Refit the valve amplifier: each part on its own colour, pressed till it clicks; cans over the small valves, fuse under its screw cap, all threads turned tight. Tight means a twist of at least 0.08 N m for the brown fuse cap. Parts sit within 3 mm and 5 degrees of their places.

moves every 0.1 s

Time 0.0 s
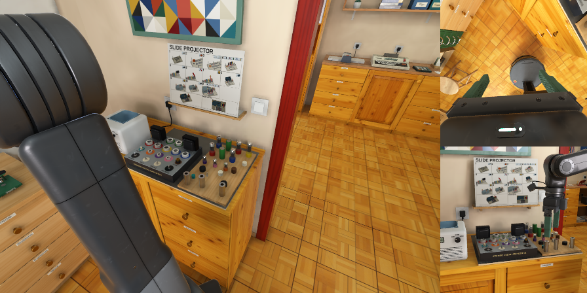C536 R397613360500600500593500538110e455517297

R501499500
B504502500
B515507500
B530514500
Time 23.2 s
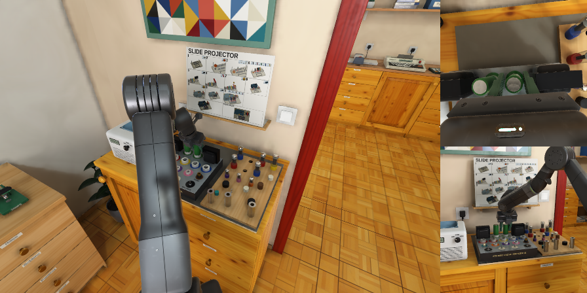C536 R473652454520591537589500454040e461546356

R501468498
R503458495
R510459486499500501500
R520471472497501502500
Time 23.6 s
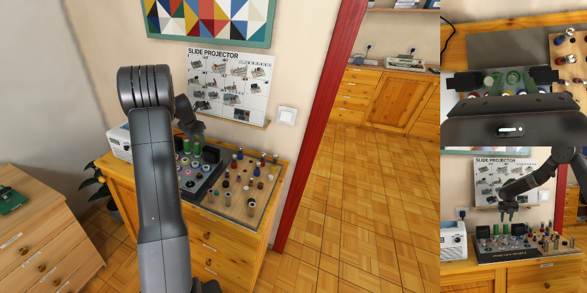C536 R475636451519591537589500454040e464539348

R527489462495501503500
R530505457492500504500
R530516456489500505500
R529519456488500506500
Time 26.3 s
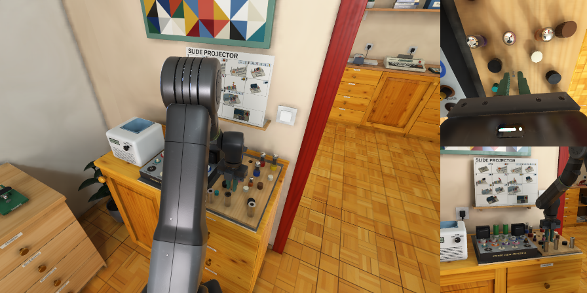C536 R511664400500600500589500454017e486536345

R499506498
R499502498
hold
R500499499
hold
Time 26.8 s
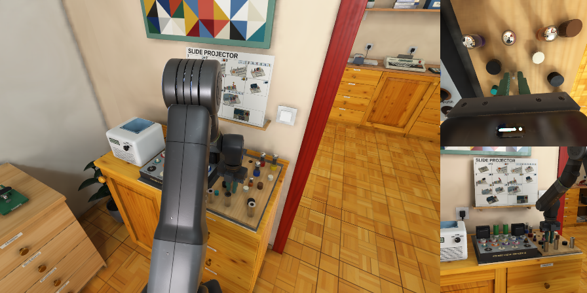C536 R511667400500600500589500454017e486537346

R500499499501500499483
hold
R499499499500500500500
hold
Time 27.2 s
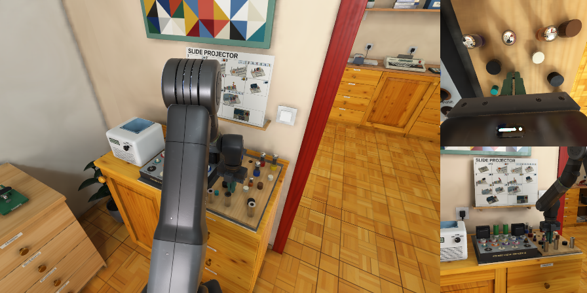C536 R511667400500600500589500454005e486537346

hold
hold
R499494499
R499486499
R494477501
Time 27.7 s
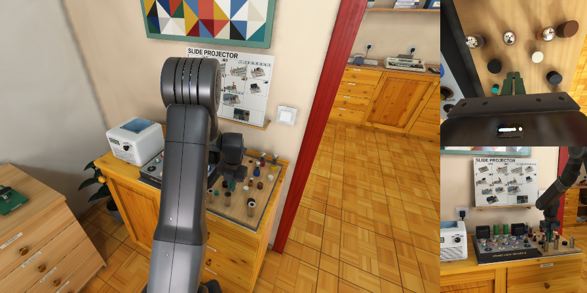C536 R510664400500600500589500454005e486535345

R486470504
R475469508
R465471512
R458475515
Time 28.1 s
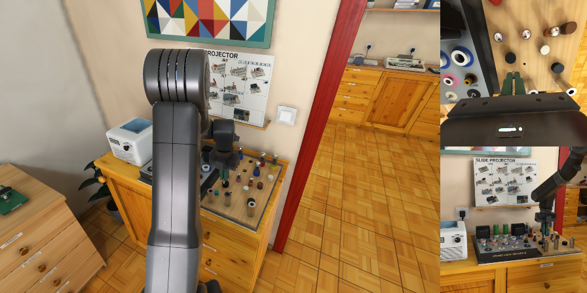C536 R503653403500600500589500454005e480531339

R456478516
R456483516
R458487515
R467496512
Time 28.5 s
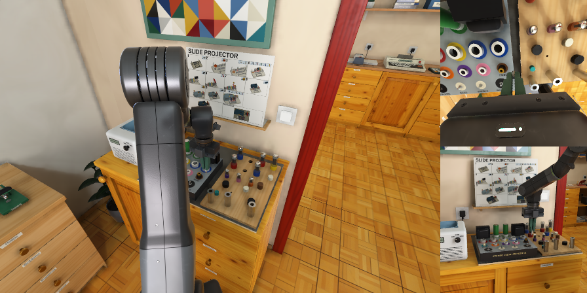C536 R484645410501600500589499454005e471530338

R479507507
R490510503
R497505500
hold
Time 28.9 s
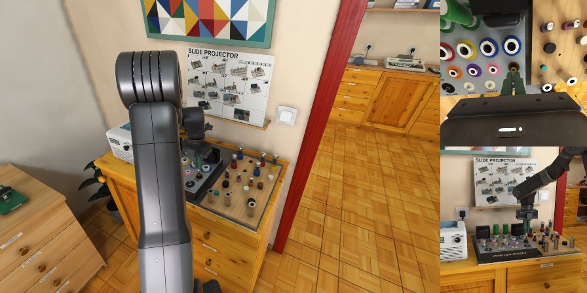C536 R476647414500600500589500454005e469532340

hold
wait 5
R500503499
R500507499
R500508499
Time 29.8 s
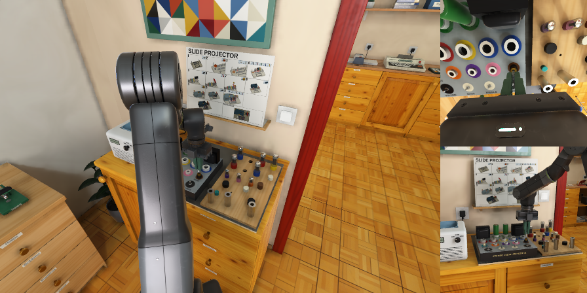C536 R476648414500600500589500454005e469533341

R500506499
R500503499
hold
hold
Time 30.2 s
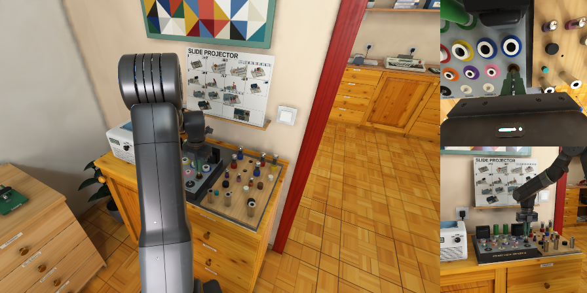C536 R476651414500600500589500454005e469534342

R500503499
R500508499
R500510499
R500508499
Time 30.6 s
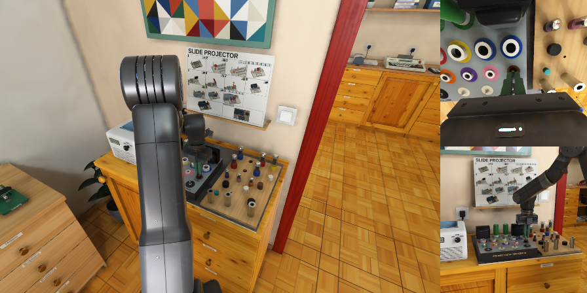C536 R476654414500600500589500454005e468535344

R500504499
hold
hold
R500499499
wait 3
R500499499500500500524
hold
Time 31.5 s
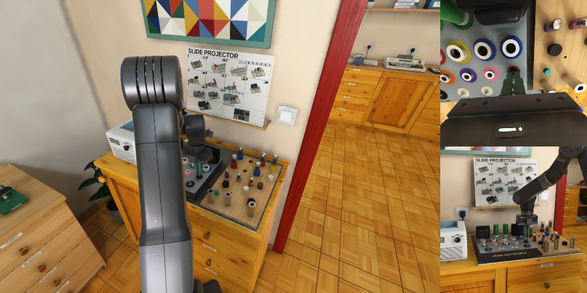C536 R476654414500600500589500454005e468535344

hold
hold
hold
hold
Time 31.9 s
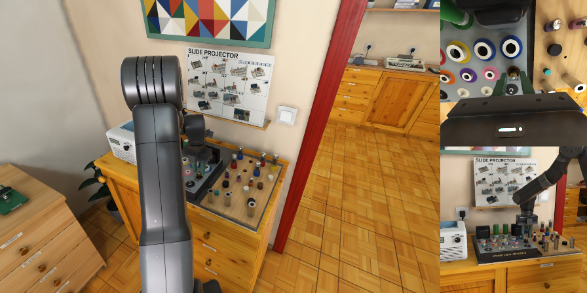C536 R476654414500600500589500454029e468535344

R501497498
R503489496
R509484490
R519487482
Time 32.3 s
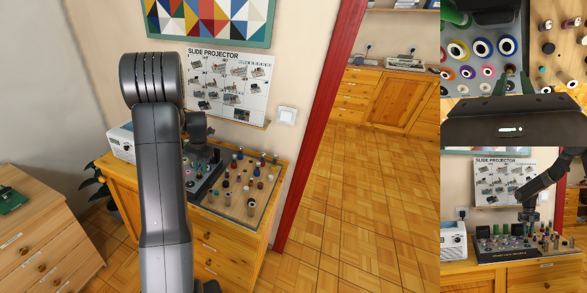C536 R479650411500600500589500454029e470533341

R528495475
R531504473
R530512474
R524520479
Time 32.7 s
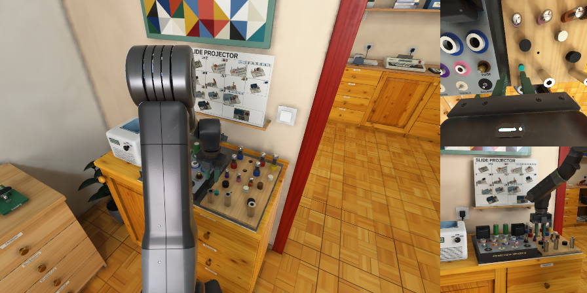C536 R492653400500600500589500454029e475529336

R516524485
R508523492
R503517496
R500508498
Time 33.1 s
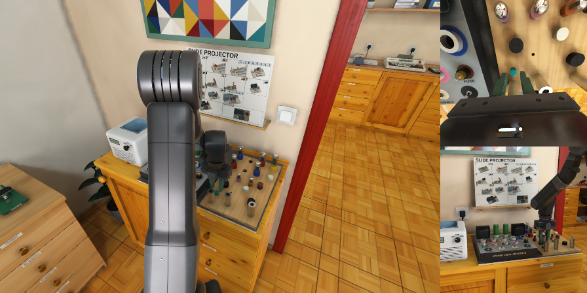C536 R495662397500600500589500454029e478532340

hold
hold
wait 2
R500509499
R500517499
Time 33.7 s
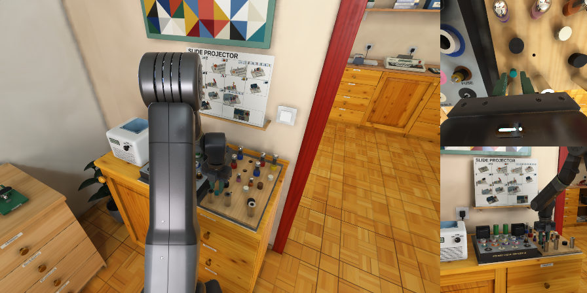C536 R495665398500600500589500454029e478533342

R500516500
R500511499
R500505499
hold
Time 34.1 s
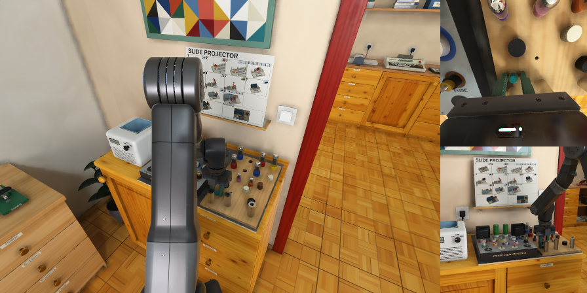C536 R495669398500600500589500454029e478536346

hold
hold
R499499499500500500471
hold
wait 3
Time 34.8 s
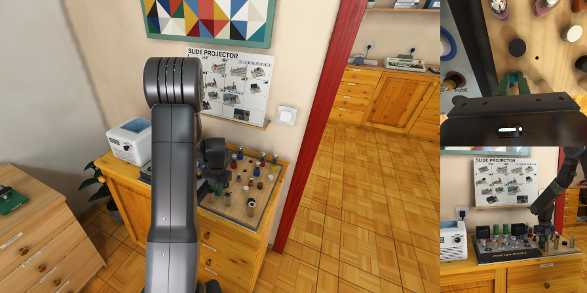C536 R495669398500600500589500454017e478536346

hold
R500495499
R499486499
R496475501
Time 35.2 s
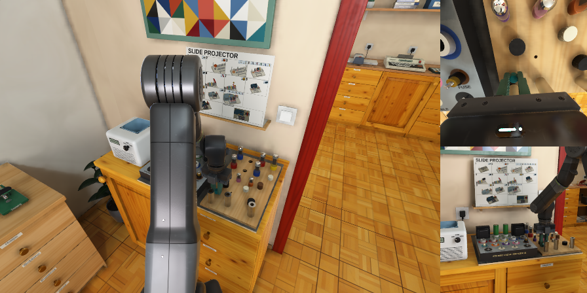C536 R495665398500600500589500454016e478535344

R490466504
R481463510
R471466516
R463472521
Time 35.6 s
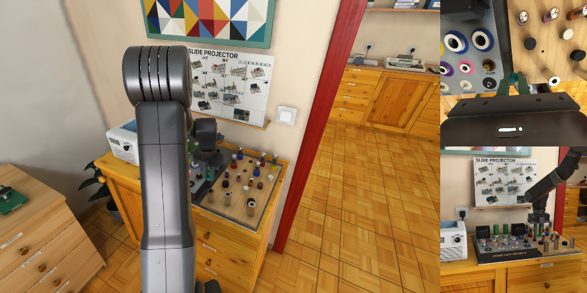C536 R485651404500600500589500454016e474530337

R458480525
R456488526
R455493526
R454496526
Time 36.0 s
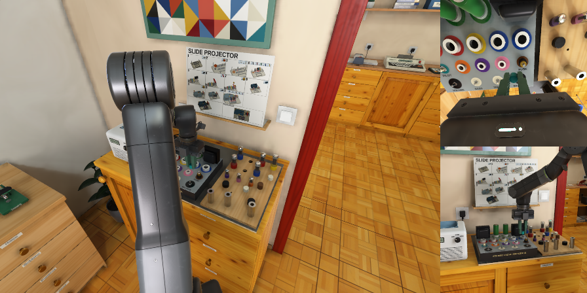C536 R466646416501600499589499454016e466532340

R454497527
R455498527
R455499526
R454500526
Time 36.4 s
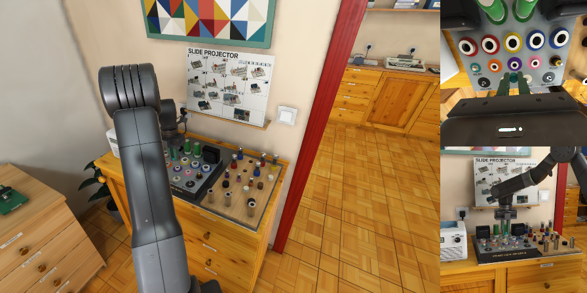C536 R446645428501600499589499454016e456539347

R454501527
R457504526
R461508523
R470512517
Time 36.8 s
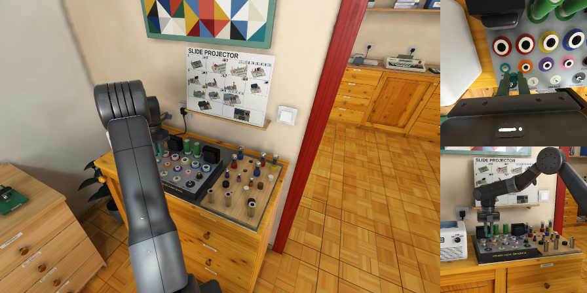C536 R430647438501600499589499454016e446550355

R482517510
R493514504
R498506501
R500500499
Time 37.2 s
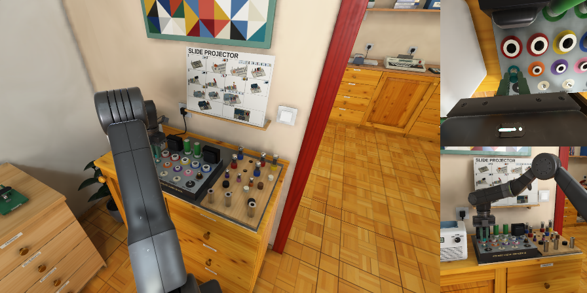C536 R425653441500600500589500454016e443555358

hold
hold
R500504499
R500507499
R500507499
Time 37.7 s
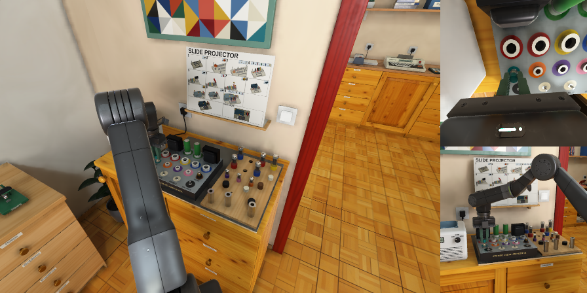C536 R425655441500600500589500454016e443556359

R501505499
R501506499
R501506499
R500506499
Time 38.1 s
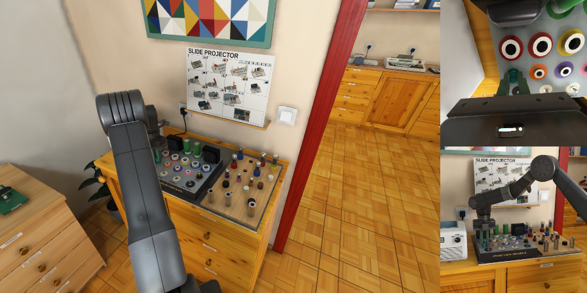C536 R425658440500600500589500454016e442557359

R500507499
R500507499
R500510499
R500513499
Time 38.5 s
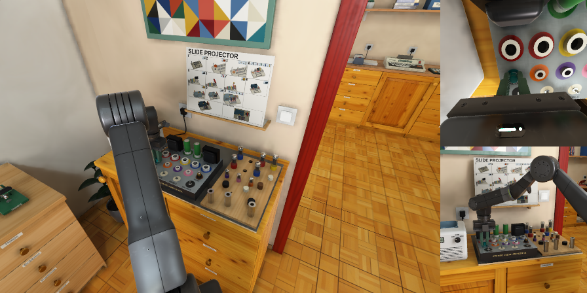C536 R425659441500600500589500454016e442558361

R500515499
R500516499
hold
hold
R500508499
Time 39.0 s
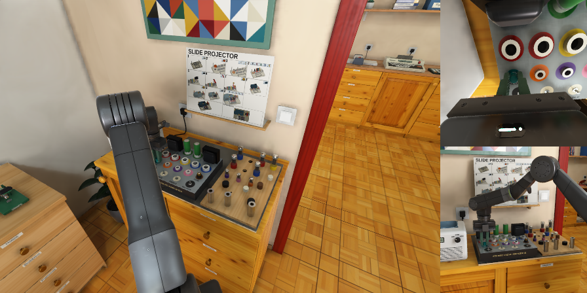C535 R425659442500600500589500454016e442558361

R500500499
R500499499
R500498499
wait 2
R500498499501500500524
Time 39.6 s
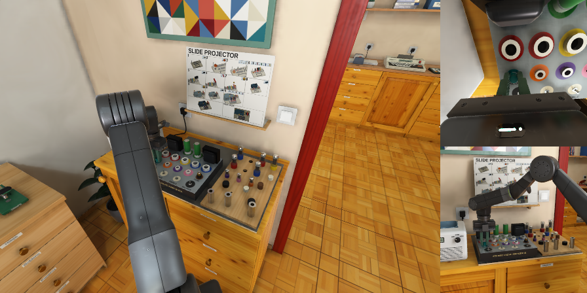C536 R425659440500600500589500454016e442557360

hold
hold
hold
hold
